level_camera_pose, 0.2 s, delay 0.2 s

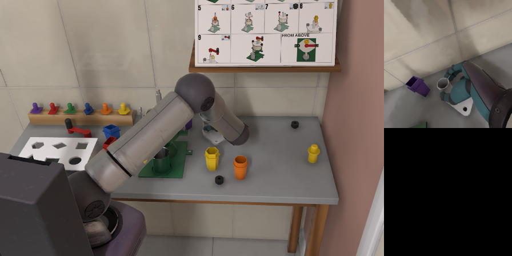R 19 913 1210, -67 57 47, 57 0 82, 38, tips 15 20 124, 24 72 125, 6 74 125, -10 40 66, -21 39 59. Base. Camera 952, -3 61 79, 100 5 0
R505728553433557547557500582038t500500500i500500500m500500500r500500500l500500500 B500500500

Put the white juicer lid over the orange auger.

R503729553433557547557500582033i499498500m500493501r500501499
